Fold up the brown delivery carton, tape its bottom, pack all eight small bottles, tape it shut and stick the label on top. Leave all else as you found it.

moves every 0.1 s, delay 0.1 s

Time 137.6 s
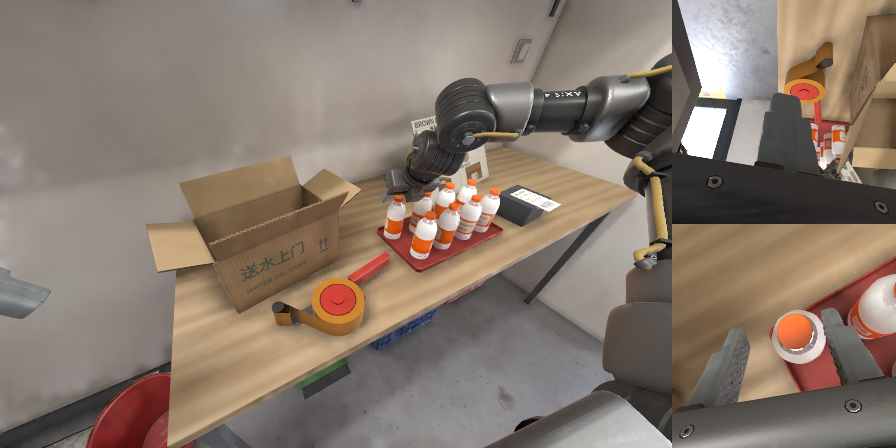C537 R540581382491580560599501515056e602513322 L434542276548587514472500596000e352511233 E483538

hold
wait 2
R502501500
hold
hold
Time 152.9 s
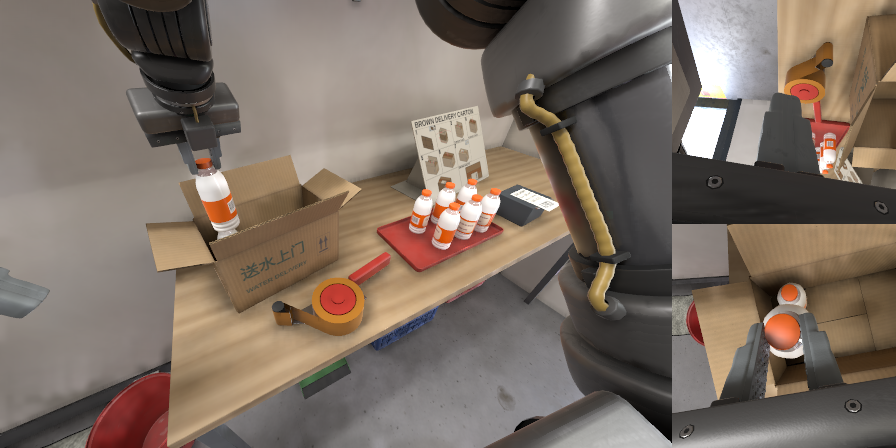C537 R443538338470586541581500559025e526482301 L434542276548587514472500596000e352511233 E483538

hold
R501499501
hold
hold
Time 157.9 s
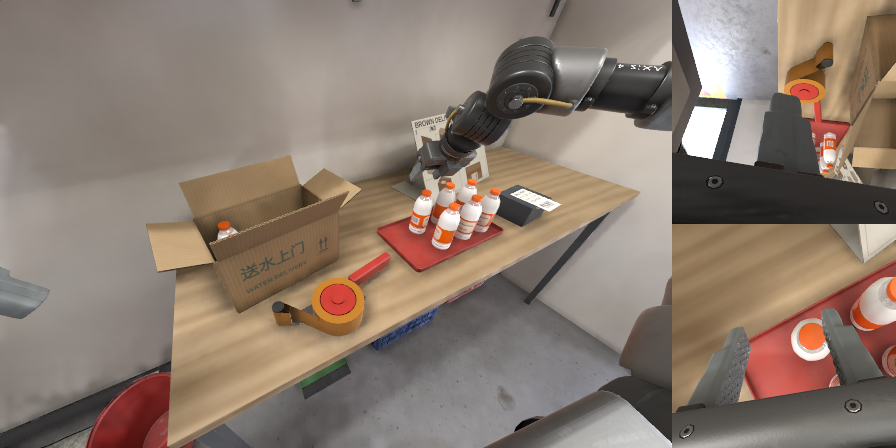C537 R561570388490580559599501515056e616512311 L434542276548587513472500596000e352511233 E483538

R501500500
hold
hold
R503512500
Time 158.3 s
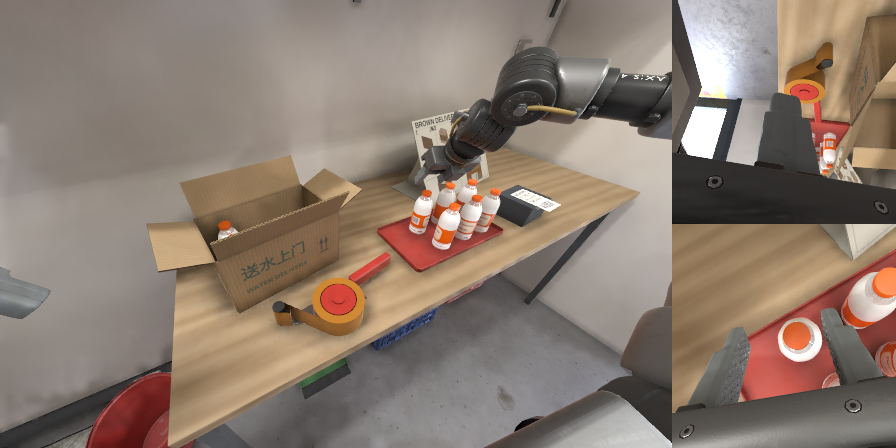C537 R561570388491580560599501514056e617512311 L434542276548587513472500596000e352511233 E483538

R504525500e506519506
R503530500e507522507
R501525501500500500460
R500514500500500500460
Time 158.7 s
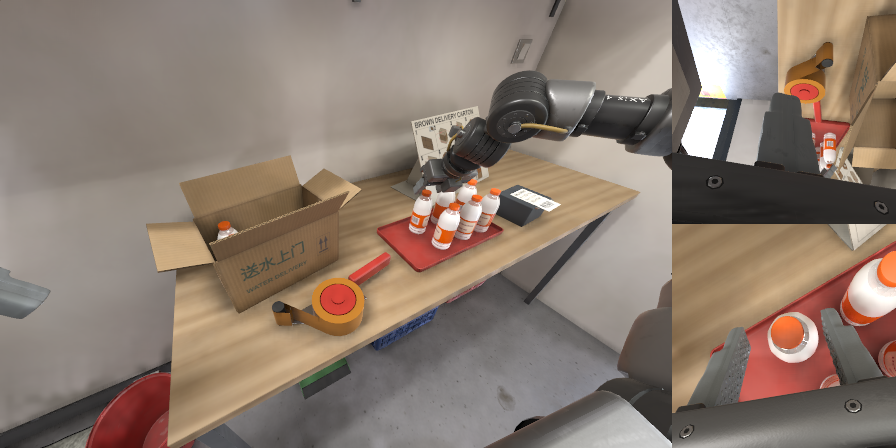C537 R562580388491580560599501514056e618519313 L434542276548587513472500596000e352511233 E483538

R500505499500500500460
hold
R500500500500500500460
hold
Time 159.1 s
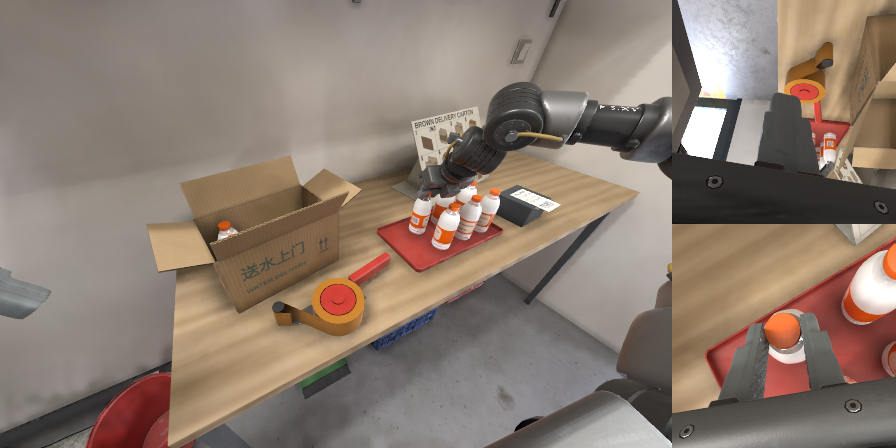C537 R562582388491580560599501514025e619520313 L434542276548587514472500596000e352511233 E483538

R500498500
R499486500
R496471501500499500500
R484457503501496500500
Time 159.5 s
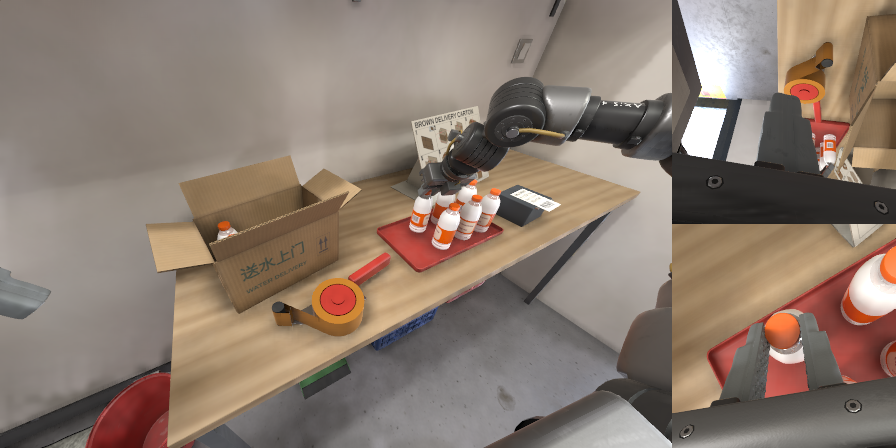C537 R562577388491580559599501515025e618517312 L434542276548587513472501596000e352511233 E483538

R471449505501494500500
R462446507500493500500e468467504
R459446509500492500500e464466503
R459446509501492500500e463468502
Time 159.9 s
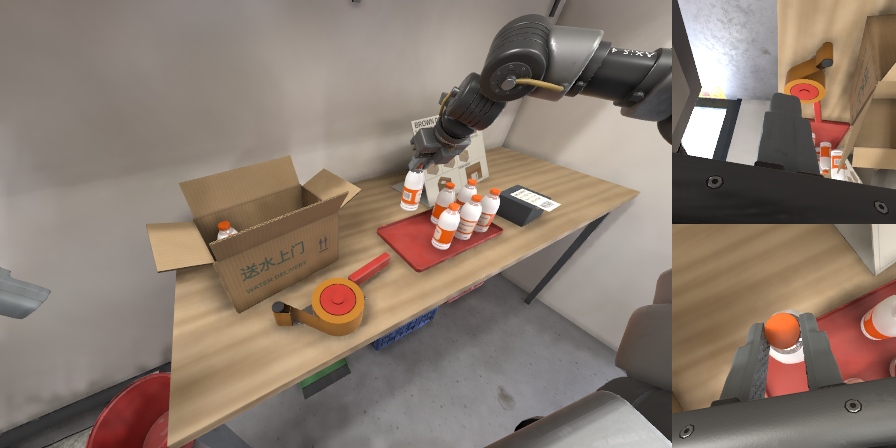C537 R549556391485580558597501524025e607505314 L434542276548587513472500596000e352511233 E483538

R459446508501492500500e461470502
R457447508501491500500e458472502
R455452509501489500500e456476502
R451462509501486500500e457482503
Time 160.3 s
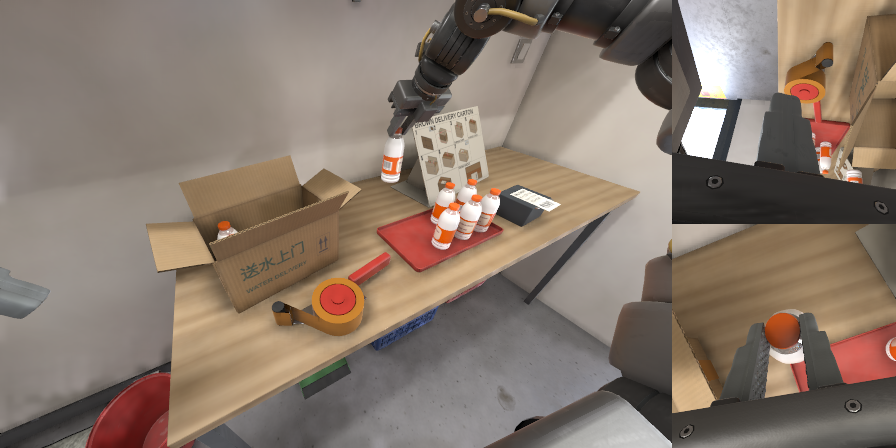C537 R531536395478580556593500536025e590494315 L434542276548587514472500596000e352511233 E483538

R449474507501483500500
R445488499501484500500
R442495489501486500500
R439499477500491500500
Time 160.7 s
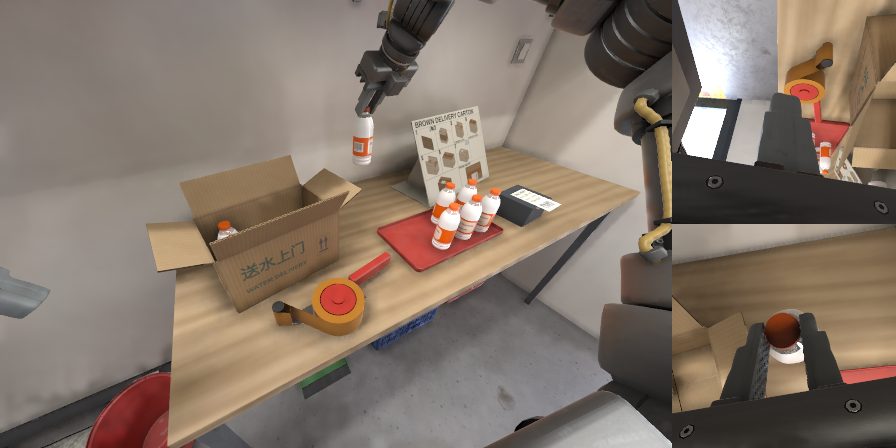C537 R509529395467580550583500555025e575491317 L434542276548587513472500596000e352511233 E483538

R439498468
R440499463
R443500462
R445501464e465491492
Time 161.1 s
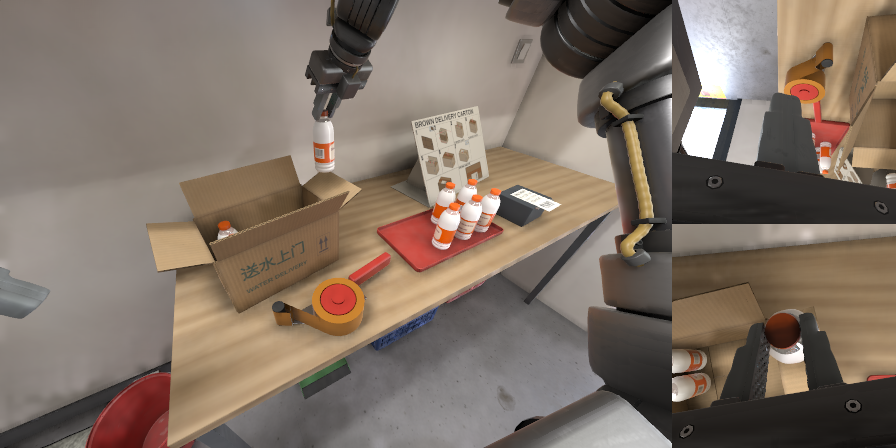C537 R485529381465580549581500558025e561488317 L434542276548587513472500596000e352511233 E483538

R446501466e463492490
R447501468e461494489
R448502468e459497488
R449502469e458498487
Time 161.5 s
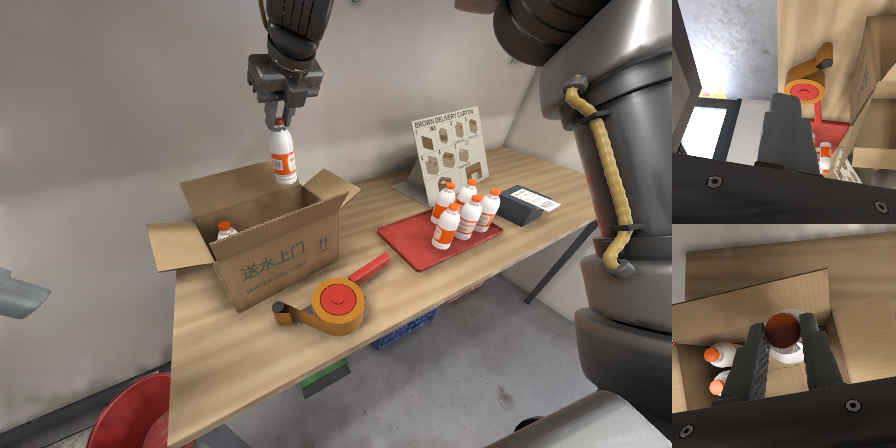C537 R464530369465580549581500558025e545485313 L434542276548587513472500596000e352511233 E483538

R451505470e459500487
R462516476e470505494
R477526485e484510503
R490521494500499501500e495508506
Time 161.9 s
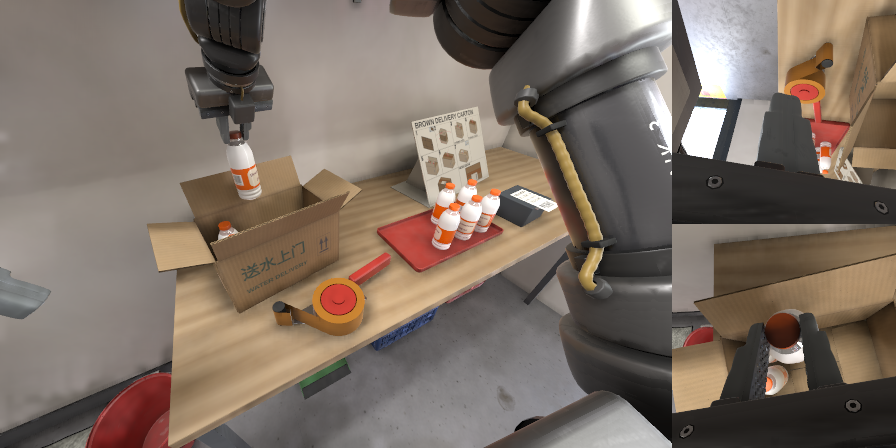C537 R448536359465580549581500558025e532487311 L434542276548586514472500596000e353511234 E483538

hold
hold
hold
R500499499
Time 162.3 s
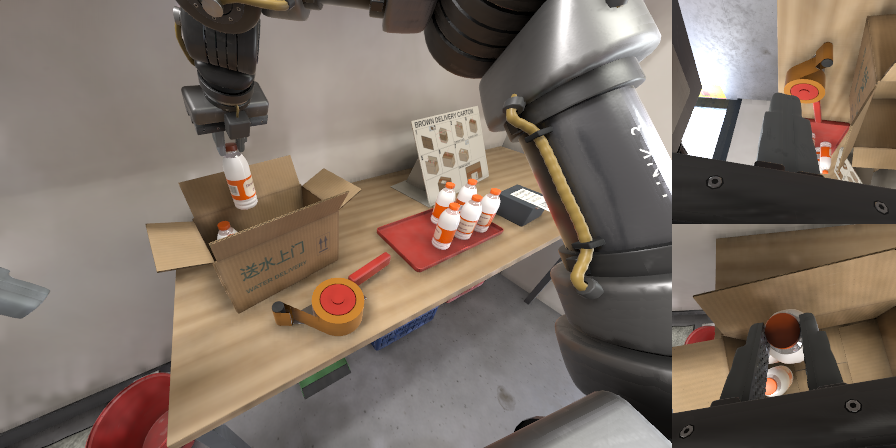C537 R447538359464580549581501559025e532488311 L434542276548587513472500596000e352511233 E483538

R500509500
R501525500
R501539500
R500544500
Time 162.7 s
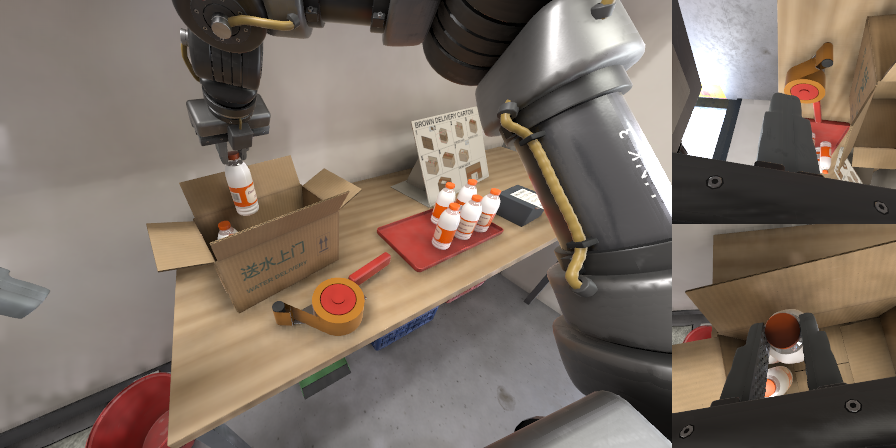C537 R447549359464580549581500559025e533491315 L434542276548587513472500596000e352511233 E483538

R500547500
R500549500
R501550500
R501551500
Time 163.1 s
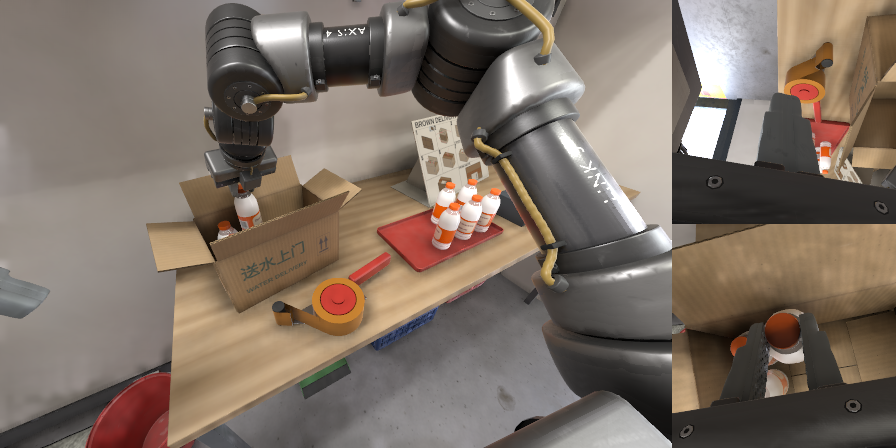C537 R447567359464580549581501559025e532501322 L434542276548587514472500596000e352511233 E483538

R501543499e494520511
R500532499
R500518499500500500522
R500507499
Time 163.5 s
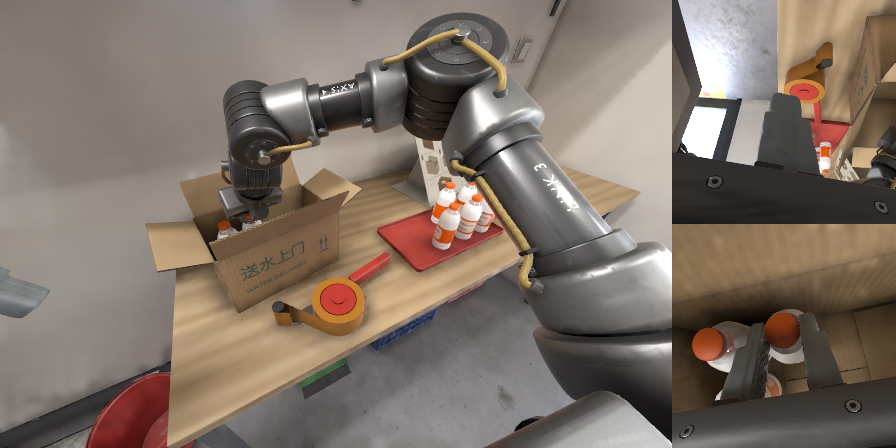C537 R447580359464580549581501559025e531508326 L434542276548587513472500596000e352511233 E483538

hold
R501500500
hold
hold
hold
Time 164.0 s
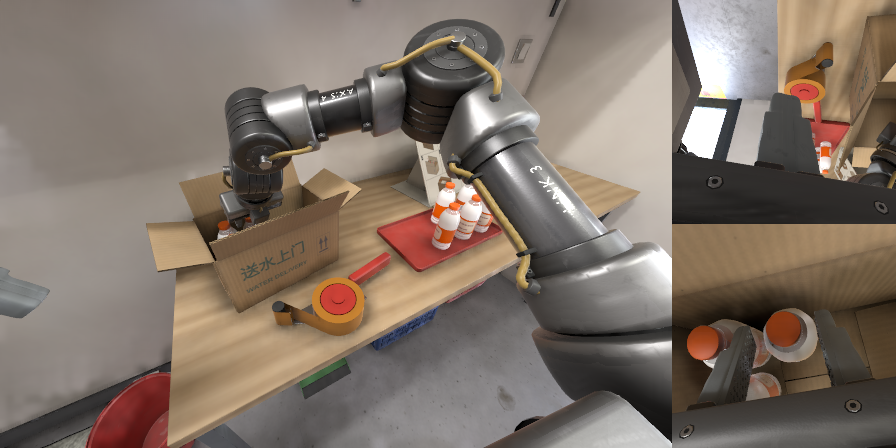C537 R447581359464580549581501559047e530508326 L434542276548587513472500596000e352511233 E483538

hold
R500480500500500500509
R501459500
R503440501
R505434501
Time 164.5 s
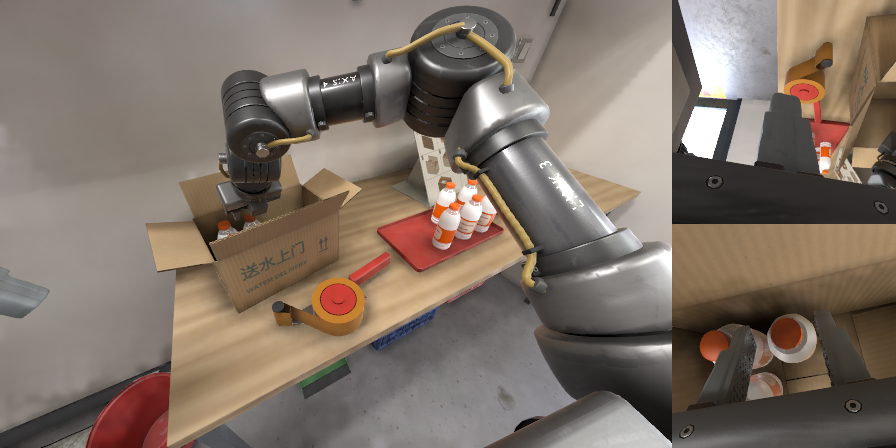C537 R448567359464580549581501559047e532501323 L434542276548587513472500596000e352511233 E483538

R506430504
R510432507e507468476
R523444517
R540459529
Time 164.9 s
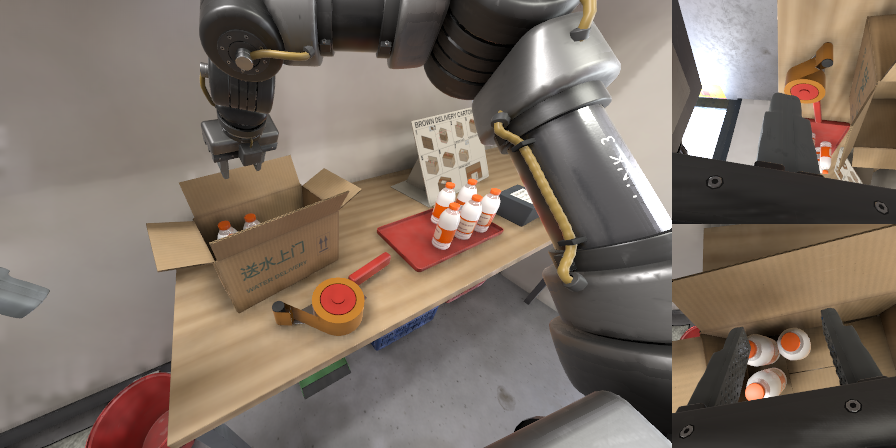C537 R451544361464580549581501559056e537489315 L434542276548587513472500596000e352511233 E483538

R555479540
R561493546
R563500548
R563501546
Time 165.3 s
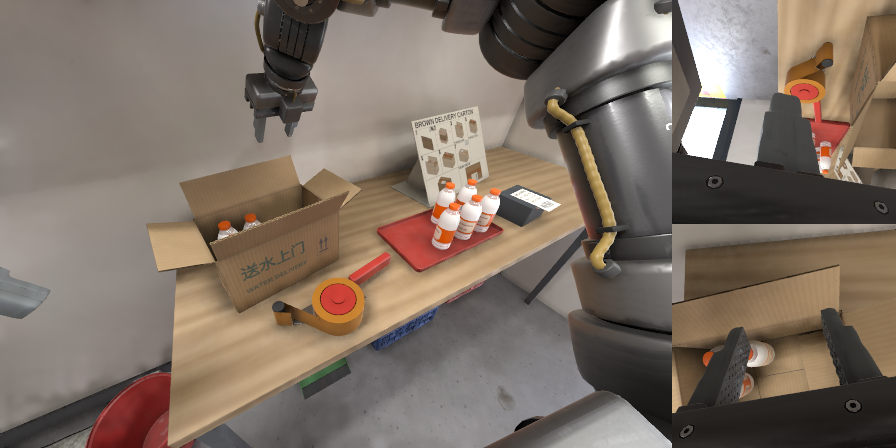C537 R475536379464580548581501559056e555490319 L434542276548587513472500596000e352511233 E483538

R565501541500501499500
R568501536500503499500e542506502
R573501521499506499500e547503495
R576502504498509499500e553502490
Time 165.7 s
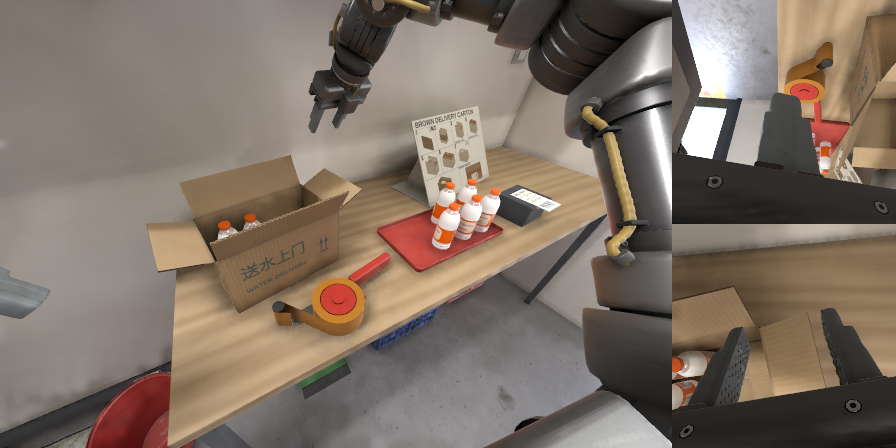C537 R503537393466580549583501556056e573493320 L434542276548587513472500596000e352511233 E483538

R577503487497512499500e557502485
R575506478497514499500e556503481
R572515474497514498500e555505478
R568524475497513498500e551507477
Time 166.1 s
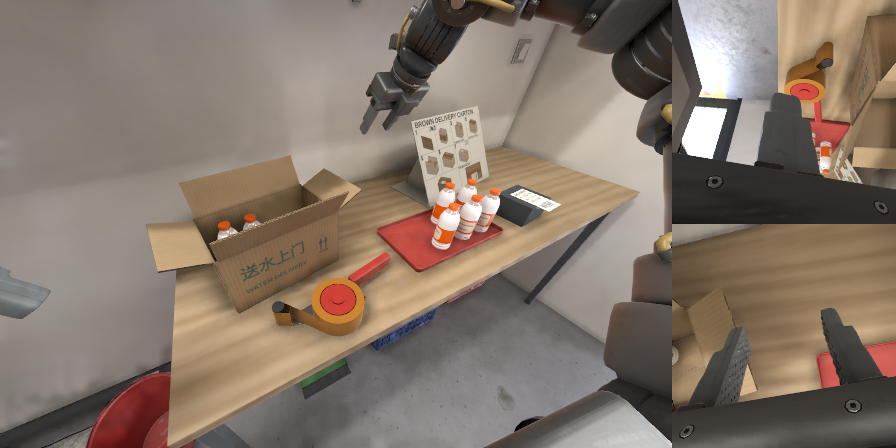C537 R533539386476582551591501541056e596495313 L434542276548587513472500596000e352511233 E483538

R561534478496512498500e547514481
R556540480497511499500e543521485
R552544481497510499500
R551544481497510498500
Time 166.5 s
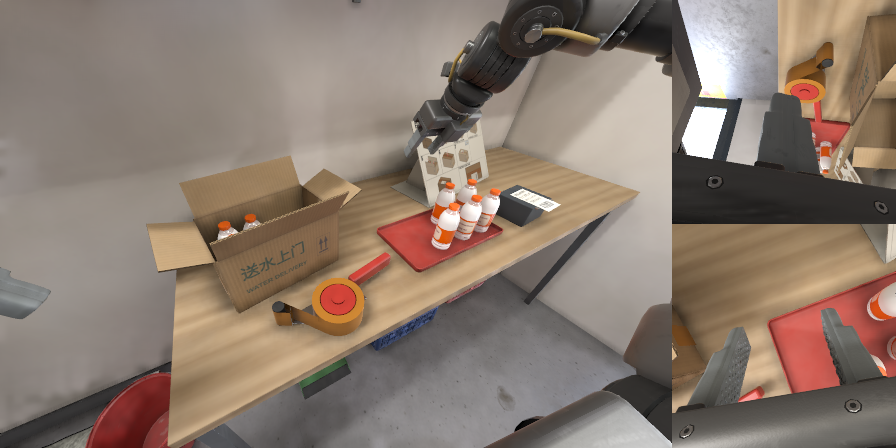C537 R553552378484584551596501528056e614503306 L434542276548587513472500596000e352511233 E483538

R551545481497510498500
R546541483497509499500
R530527489
R513511495
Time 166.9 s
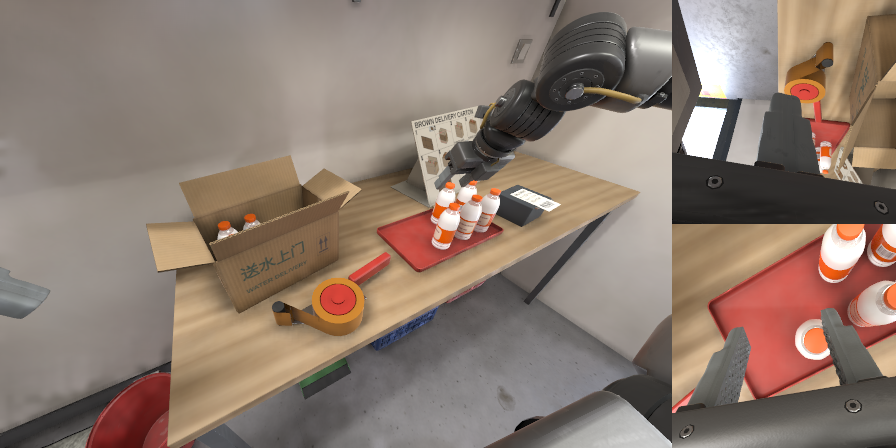C537 R572569371492586550599501515056e627515301 L434542276548587513472500596000e352511233 E483538

R501501499
hold
hold
R500500500
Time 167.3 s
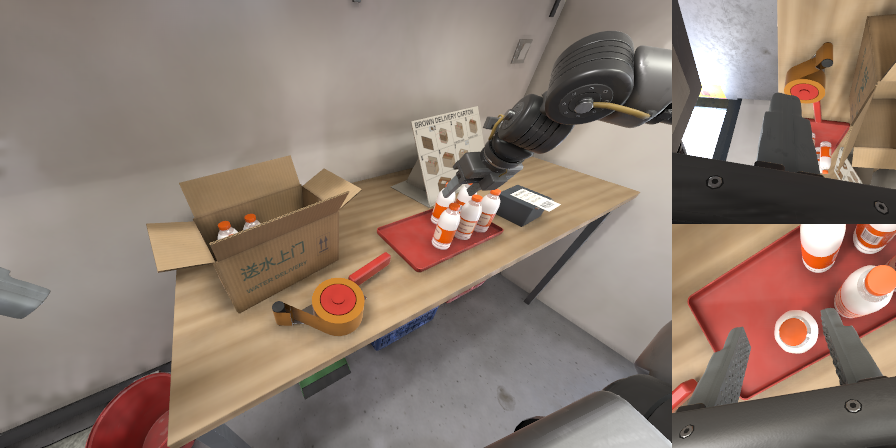C537 R574570371492587550599501515056e628515301 L434542276548587513472500596000e352511233 E483538

R500502500
R501513499
R503524499
R503528500
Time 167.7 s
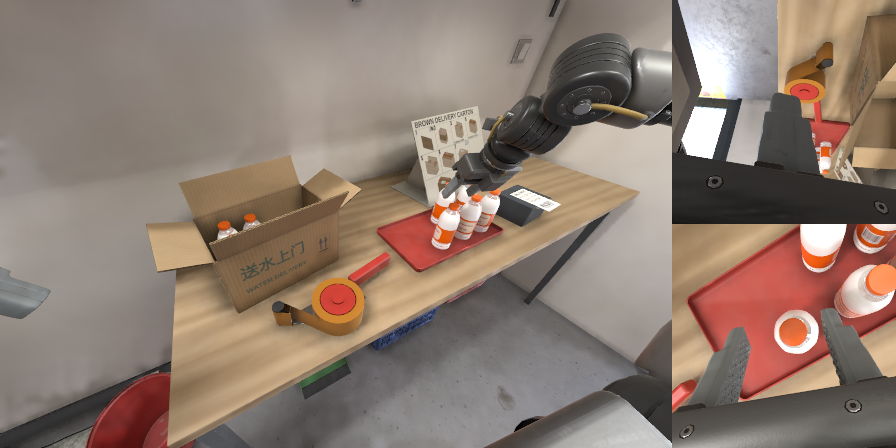C537 R574574371492587549599500515056e629518302 L434542276548587514472500596000e352511233 E483538

R502524500500500500460e503509502
R500514500500500500460e501503501
R500505499500500500460
R500500499500500500460
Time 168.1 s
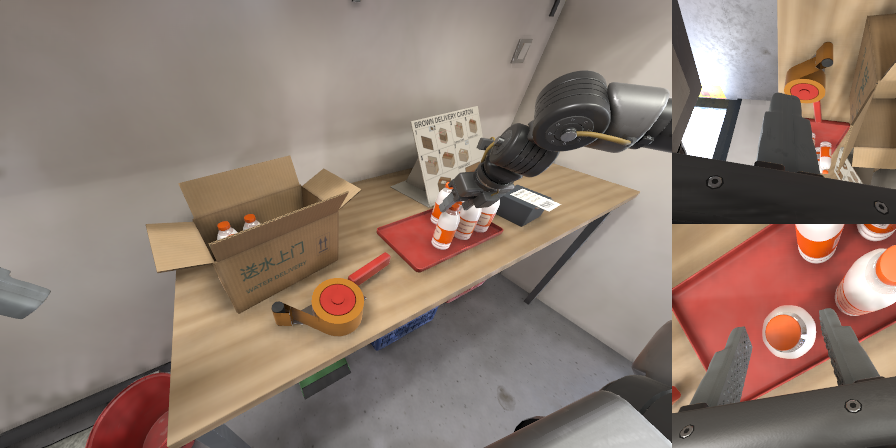C537 R575582371492587549599500515039e629521302 L434542276548587513472500596000e352511233 E483538

R500500499500500500468
R500500500
R500498500
R498485501
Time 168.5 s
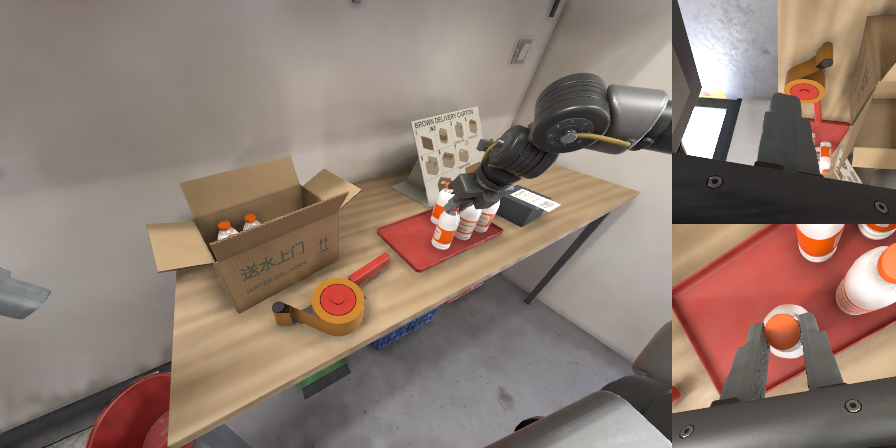C537 R575582370492587549599501515025e629521302 L434542276548587513472500596000e352511233 E483538

R493470503500499500500
R476458509501495500500
R458455515501490500500
R446455520501487500500e459463516
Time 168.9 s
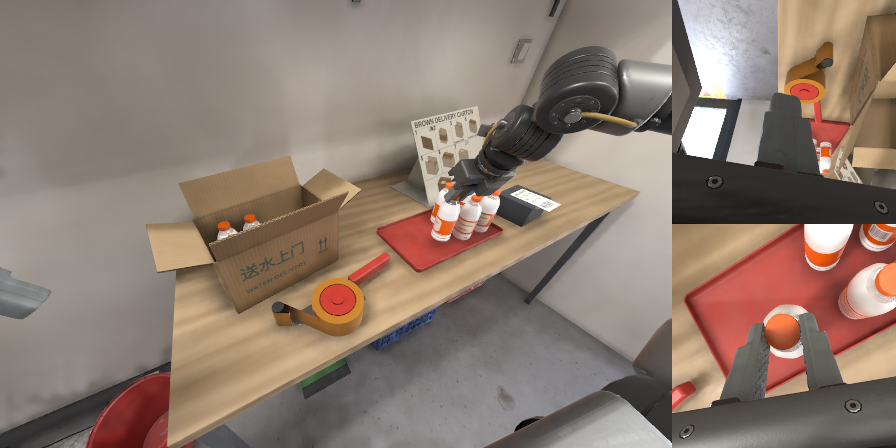C537 R566568374489587549598501521025e622512305 L434542276548587514472500596000e352511233 E483538

R444457521500487500500e455464515
R444456521501487500500e452467514
R444456520501487500500
R443455520501486500500
